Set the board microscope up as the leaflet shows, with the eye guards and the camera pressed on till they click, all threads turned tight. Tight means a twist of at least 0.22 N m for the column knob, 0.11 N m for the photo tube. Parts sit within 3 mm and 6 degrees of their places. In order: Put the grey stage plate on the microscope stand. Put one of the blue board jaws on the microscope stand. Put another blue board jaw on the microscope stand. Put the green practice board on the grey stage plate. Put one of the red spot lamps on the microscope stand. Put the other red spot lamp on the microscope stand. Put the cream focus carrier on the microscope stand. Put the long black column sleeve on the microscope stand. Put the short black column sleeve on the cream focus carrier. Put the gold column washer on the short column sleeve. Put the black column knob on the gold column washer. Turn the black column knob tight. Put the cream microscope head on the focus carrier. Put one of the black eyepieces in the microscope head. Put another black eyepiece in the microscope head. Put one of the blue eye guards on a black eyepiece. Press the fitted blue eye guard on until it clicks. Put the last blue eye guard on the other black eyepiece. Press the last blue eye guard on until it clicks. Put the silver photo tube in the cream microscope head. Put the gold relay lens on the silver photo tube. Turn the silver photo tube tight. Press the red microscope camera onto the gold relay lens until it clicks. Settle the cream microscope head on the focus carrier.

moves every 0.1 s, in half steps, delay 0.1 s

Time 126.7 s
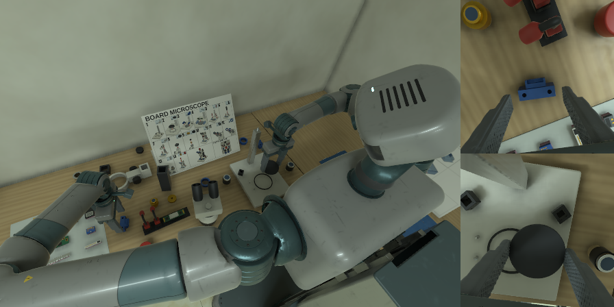C550 R558708399500600500590500545077e629637442 L409718338500600500522500403072e410618259

R479548457
R489554476
R498548488
R500530496
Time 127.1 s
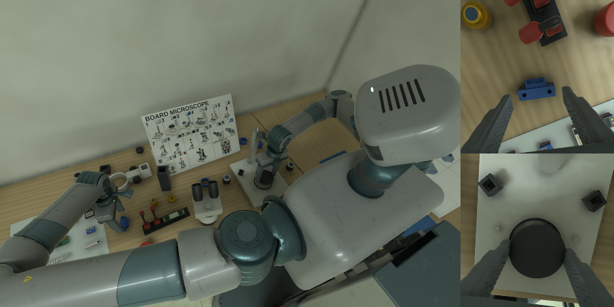C550 R555715392500600500590500545077e624643440 L409718338500600500522500403072e410618259

hold
hold
hold
hold
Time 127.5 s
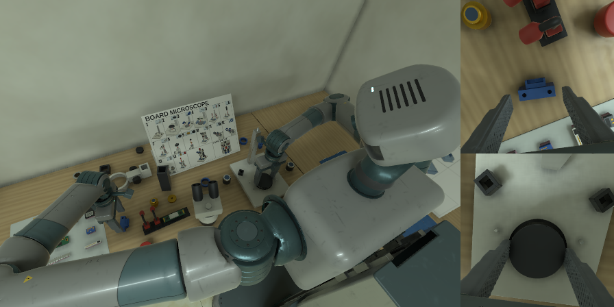C550 R554719391500600500589500545077e624646439 L409718338500600500522500403072e410618259

R502500500
R502500502
hold
R502500502
R502504500
R502506500
